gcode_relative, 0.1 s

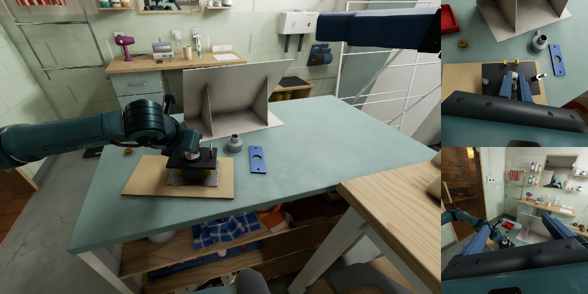R 361 -93 438, 63 78 -7, 75 -58 32, 110. L 501 149 116, 64 -13 -75, -19 -98 1, 12. Base. Camera 114 12 436, 77 11 -62, 14 -99 0

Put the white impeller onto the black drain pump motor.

T2 G91 G1 X0.0 Y-0.1 Z-2.8 A0.0 B0.0 C0.0 S0.0
